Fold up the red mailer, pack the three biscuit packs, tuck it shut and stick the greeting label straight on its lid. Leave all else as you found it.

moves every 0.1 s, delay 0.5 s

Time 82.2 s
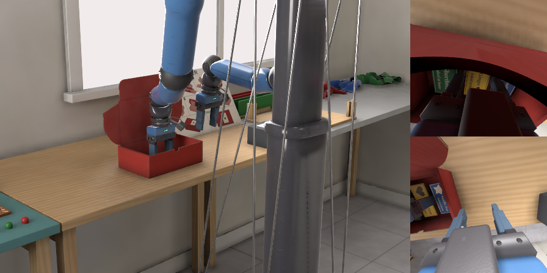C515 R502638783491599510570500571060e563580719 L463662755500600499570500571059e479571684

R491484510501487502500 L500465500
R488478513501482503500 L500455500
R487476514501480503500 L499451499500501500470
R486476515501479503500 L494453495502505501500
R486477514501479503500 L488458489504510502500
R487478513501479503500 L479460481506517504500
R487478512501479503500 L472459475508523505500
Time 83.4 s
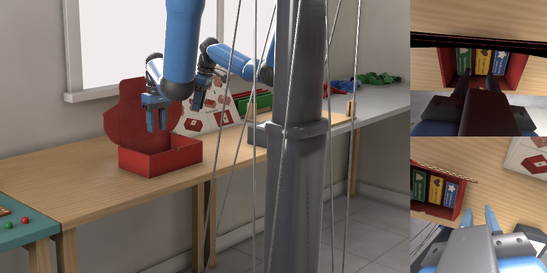C515 R493621794479598505528501596030e555576730 L457630750497600507580498559031e481577669

R489488505501479503500 L478480497506522504500
R489491502501479503500 L478485500505524504500
R490495499501479503500 L475490500504528503500
R490498496501479503500 L475499502503530502500
R490500494502480504500 L476508503501531501500
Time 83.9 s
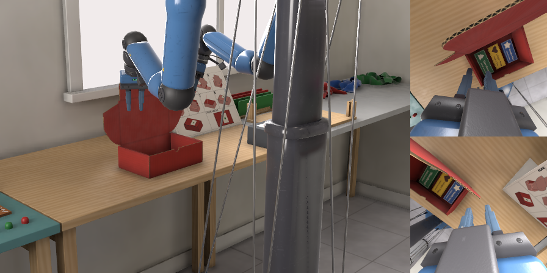C515 R486611799472596498488499599030e550572739 L441608739495596527599502510029e480580657

R491501494502480503500 L477514504499530501500
R492501495501482503500 L480515504499527501500
R495500497500489502500 L489510502499517500500
hold
hold
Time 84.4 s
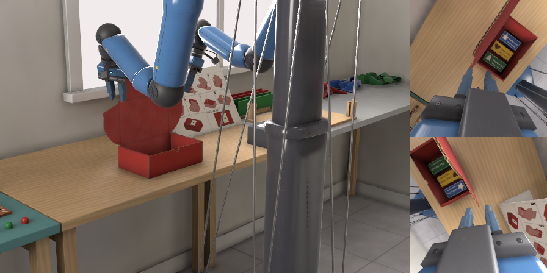C515 R480607800470595487449495586030e545568745 L427602739506593536592508462029e472578661

R501499499 L501498499
hold
hold
R499511499 L499511499
R500521498500500500482 L500521498501499501482
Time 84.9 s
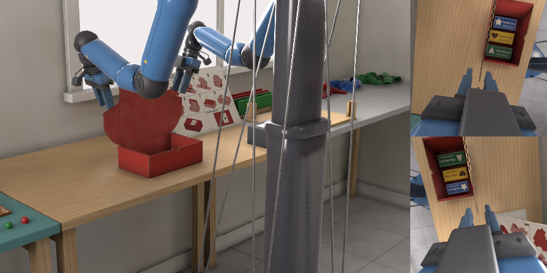C515 R476607798470594481429492570030e543566747 L419608740519594529571508430029e463574668

R501523498500502500500 L501522498501498501500
R501520499500503500500 L501519498500496500500
R501518499500504500500 L501518499500495500500
R501516499500507500500 L501516499501493500500
R502510498499519501500 L502510499501481499500
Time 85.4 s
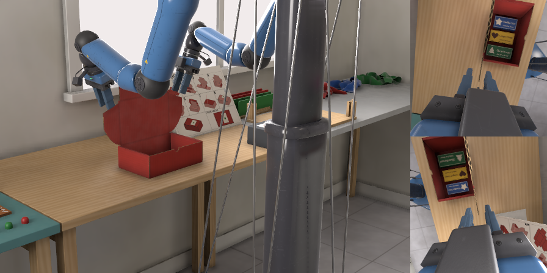C515 R476611797470594481429492570030e543567746 L419611740519594530571508430029e464575667

R503503496498532502500 L504503497502468498500
R506499491498540503500 L510499494503461498500
R509498485498542503500 L515499492503458498500
R508498482498543503500 L518498494503456497500
R504499481497545503500 L519498497503455497500
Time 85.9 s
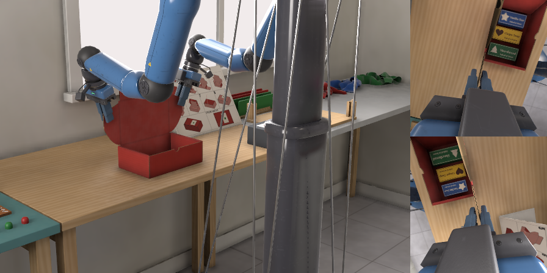C515 R477620797469594483435492575012e545568744 L419620739516593532576509436011e466576664

R499500481497545503500 L519499500503455498500
R496500482497545503500 L518500503504455498500
R494499483497544503500 L517500507504456497500
R492499484498543502500 L516500509503457497500
R493499488498533502500 L512499508502466497500
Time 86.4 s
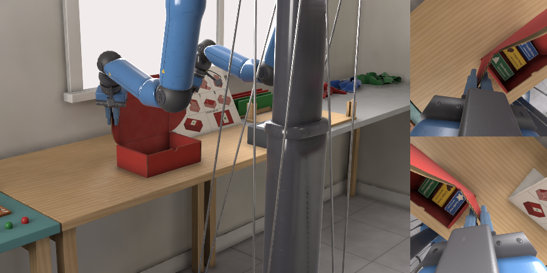C515 R480621790461592510511494599013e558578725 L426621736490592539599505513012e482581650

R496499495499516502500 L505500504501484498500
L501500501
hold
R500499499500500500500 L501499499500500500500
R498499497500508500500 L503499501501492500500
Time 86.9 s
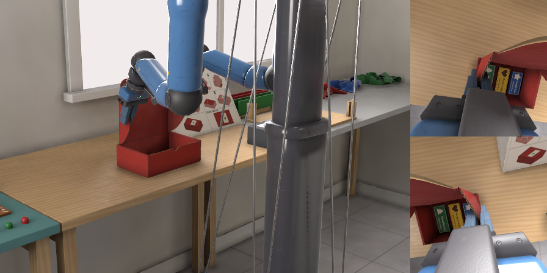C515 R477621781475591534581500559012e558579718 L436621739466590525558499581012e485581651

R496499493499518501540 L507499504501482499540
R499499497499502500540 L503499501500498499540
R505499504501473498540 L496499495498527501540
R511500507502458498539 L492500488498542502536
R515499509502456498500 L492499485498544503500
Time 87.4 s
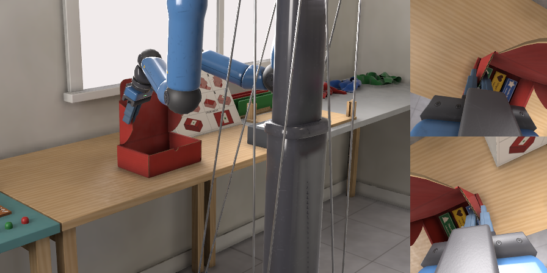C515 R477621780477591535586502551012e557579718 L436621739464591522550498587012e485581652

R518499510502457498500 L491499482498543503500
R521499512503458498500 L489499478498542503500
R522502518503459497500 L483502477497541503500
R518509532503460496500 L469509481496540503500
R511514543503462496500 L458514488496538502500
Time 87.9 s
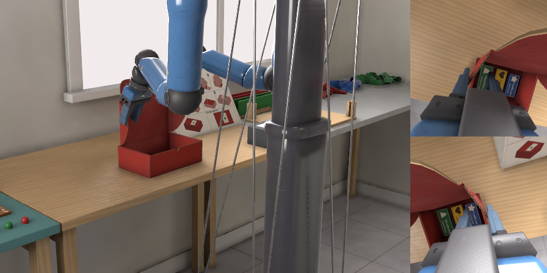C515 R478621781471591530571500570046e560580717 L436621738470591529569500572049e485581648

R493511537502461498500 L463511507497540502500
R474505523501459501500 L476505525500542502500
R469501501498463505500 L497501531505536499500
R473500480495471509500 L518500527510529495500
R481499468492481512500 L531499520512520492500
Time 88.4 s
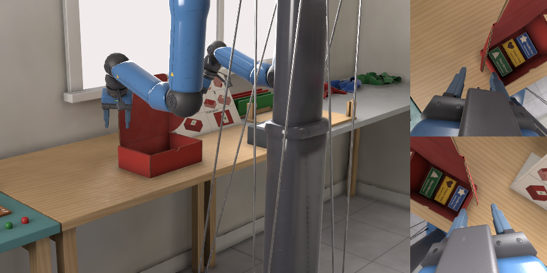C515 R489622790461592505499494600056e561579725 L426622726494592540600506501056e484581646

R485499465489488513500 L534498516513511490500
R485500469489494512500 L529499517512505490500
R482501477490498510500 L523501520511502490500
R481502484492499507500 L515502520508501492500
R482501491494500505460 L509502517506501494460
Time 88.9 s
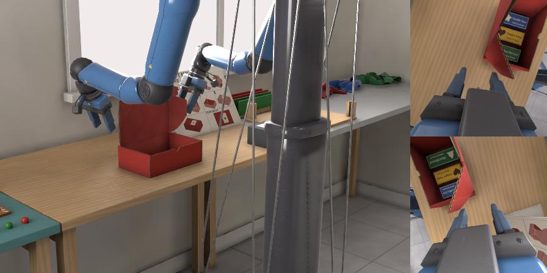C515 R477626796460588473434492575056e547568746 L420626739527587541575508434056e466576662

R489501495497500503460 L504501510503500497460
R497500497499500501460 L501499503501499499460
hold
L500499499
R500500500500500500464 L500500500500500500490
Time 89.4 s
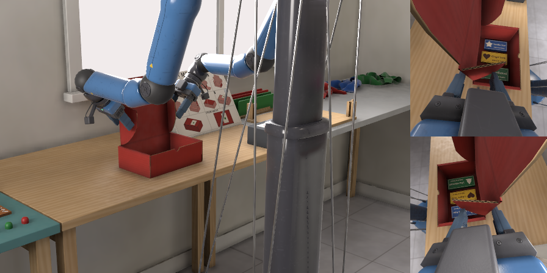C515 R469626783448573456429491570056e546568746 L433626747543573552571508430056e466576663

L499500500500500500478
hold
R501501499500501500497 L500500500
R501501499
hold
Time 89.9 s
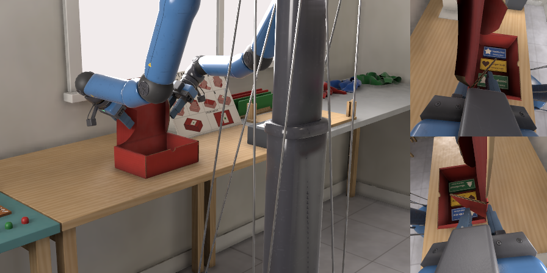C515 R466626782446571454429492570028e545567747 L434626750546570555571508430028e466576663

R500501500500500500508
hold
hold
hold
hold
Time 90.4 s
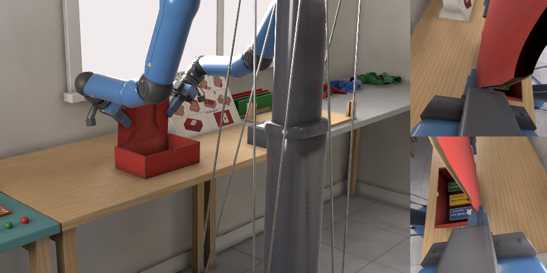C515 R466626782446570453429491570004e545567747 L434626749546570554570508429010e465576664

R500501500
hold
hold
hold
R500501500500501499540 L500500501500498500540
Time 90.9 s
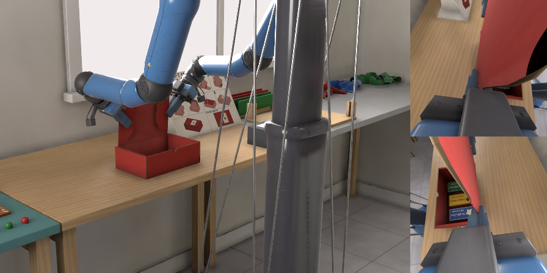C515 R466626782446570453429491570005e545567747 L434626749547570554570508429010e465576664

R500501500500501499540 L500500501500498500540
R500501500501500500540 L499500501501498501540
R500501500501500500540 L500500501501499501540
R500501500500501500540 L500500501500499500540
R500500500500501500540 L500500501500499500540
R500499499500500500540 L500500500500500500540
R500499499500500500540 L500500500500500500540
R500500500500500500529 L500499500500500500532
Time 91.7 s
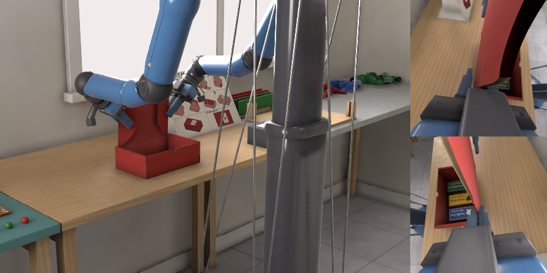C515 R466626782446570454429492570022e545567747 L434626750546570554570509429044e466576663

hold
hold
hold
R501499500 L500500499
R510496500502500498500 L500496490498499502500
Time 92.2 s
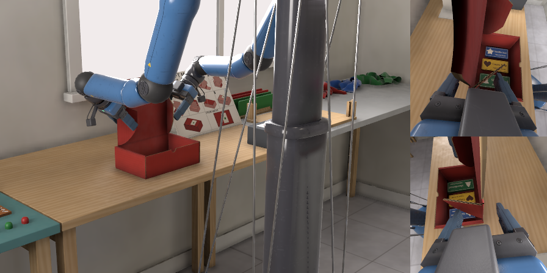C515 R466626782446570454429492570093e545567747 L434626750546570554571508430090e465576664

R520492502504500496500 L499492480496499504500
R523485506506501494500 L495486476494499506500
R521480512508501492500 L489481478492499508500
R518479515510501491500 L485479481490499509500
R515480517510501491500 L484480485490499509500
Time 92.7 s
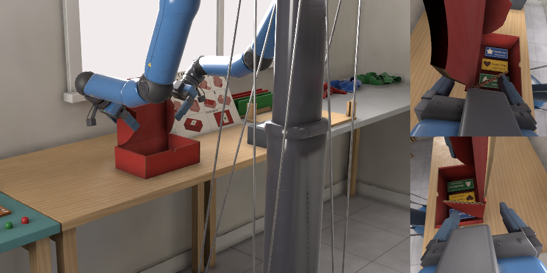C515 R468625782447572455429492570094e546568745 L434625748545572554571508430094e467576662

R509487511506501494500 L489487491493500506500
R502495504502500497500
R500500500 L500499500
hold
hold
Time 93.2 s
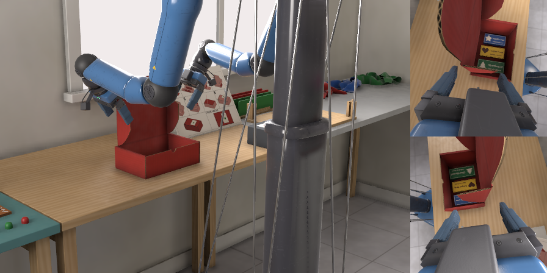C515 R479615788458585468429491570094e550571742 L428615737531585543571509430094e469577660

hold
L501500500
hold
R500499500
hold
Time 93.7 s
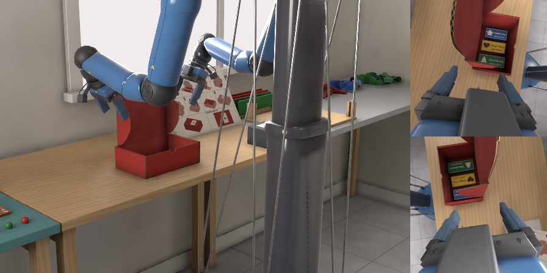C515 R480614790460587470429492570094e549571742 L427614736530586540571508430094e468577660

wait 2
R492484497500509499496 L498506495496489496500
R484467494499520497500 L495512490492478492500
R479458490499526496500 L493514487491474491500
R475455488499529495500 L493514487491474491500
R474457487498531495500 L494514488491474490500
R475463487498532495500 L494515489491473490500
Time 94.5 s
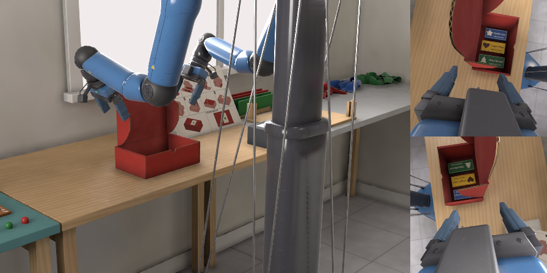C515 R480614790460586470429492570094e549571742 L427614736530586540571508430094e468577660

R476470486498532495500 L494515490490473490500
R476475484497531494500 L495515491490474490500
R477483482497531494500 L495514493491474491500
R477490480497531494500 L496515494491473491500
R478497478497531494500 L498516496491473490500
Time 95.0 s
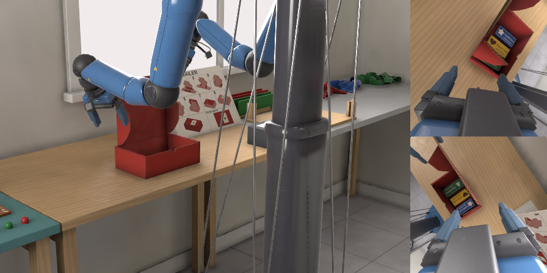C515 R468592785456589489471497596090e545571738 L424622730526588539594485470094e470578657

R478500478497531494500 L499517498491474490500
R480504479497528493500 L500518500491476491500
R484507482497524493500 L502520502492478492500
R490513490496515494500 L506525506495486495500
R496517497495506495500 L509528509498494498500
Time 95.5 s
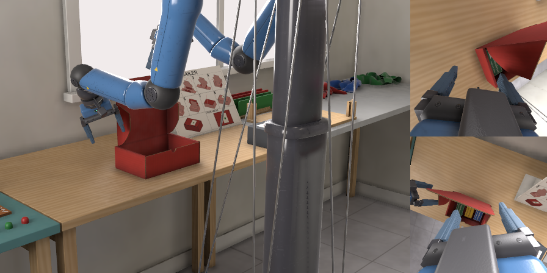C515 R455580775467594509530502595090e532567734 L421630726524590535591467524094e470578656

R502514498 L509524505
R507509495 L506517501
R510506490 L503508499
R514508487 L501505498
R517511484502499502500
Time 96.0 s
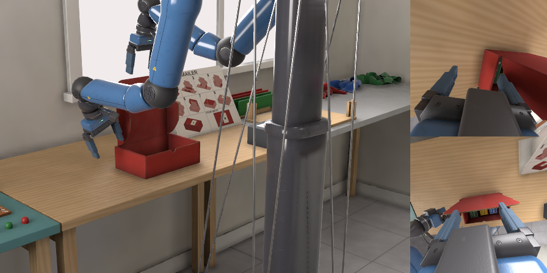C515 R445584766485598515571500571090e521560729 L422642726524592532567461563094e469578658

R519515482505499505500
R517521483506500506500
R514526486507500507500
R511532490508499508500
R507533493508499508500
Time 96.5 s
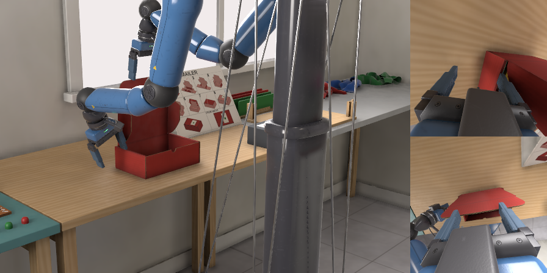C515 R449588761487598513572500570090e524563727 L424649728524591533565459564094e469578658

R504532496508500508500
R501532499508500508500
R497532502507499507500
R495525504505499505500
R497497503499500498500
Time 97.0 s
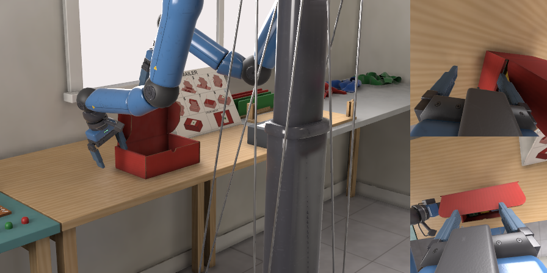C515 R457596753474593526571500570090e542575717 L424649728524591533565459564094e469578658

R498469502492500492500
R491456509491499491500
R483457517492500492500
R478468522494500494500
R475482525496500496500
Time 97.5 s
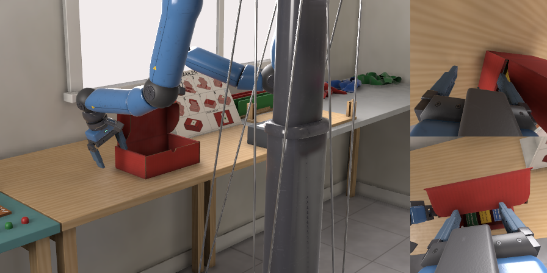C515 R458612752462585538571500570090e555579712 L424649728525591533565459564094e469578658

R471497529
R469510531
R477522524
R487530513
R494536506
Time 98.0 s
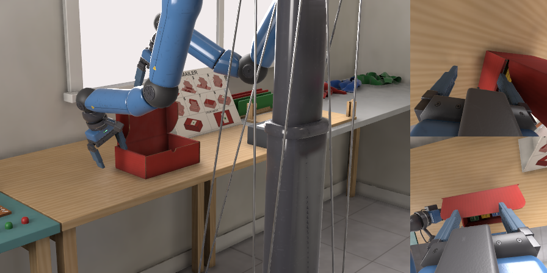C515 R451593758474593526571500570090e535571720 L424649728525591533565459564094e469578658

R499536500
R509523490
R518508482
R522501480
R522500479
